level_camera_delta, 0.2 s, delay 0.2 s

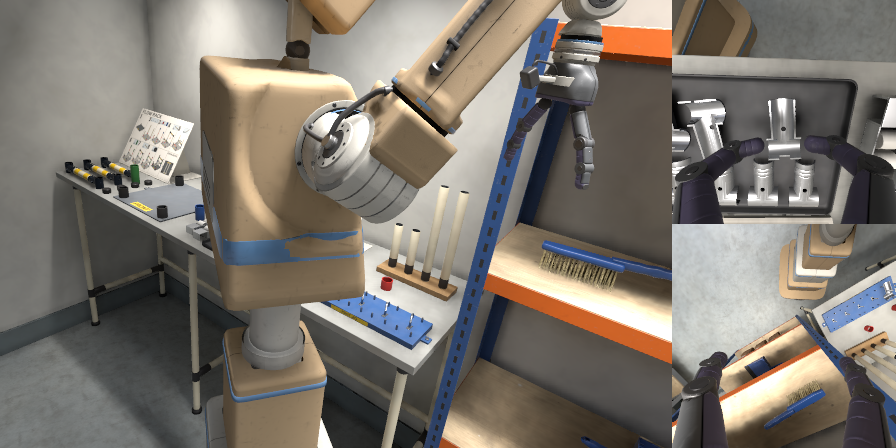R 338 138 642, 0 100 0, -34 0 94, 126, tips 0 -74 146, 0 74 147. L -279 630 1286, -1 100 0, -84 0 54, 41, tips 0 29 130, 0 -28 131. Base. Camera 670, 4 39 92, 99 -10 0

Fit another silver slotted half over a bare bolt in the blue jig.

R500500500500500500500 L499525499500500500501i500499500
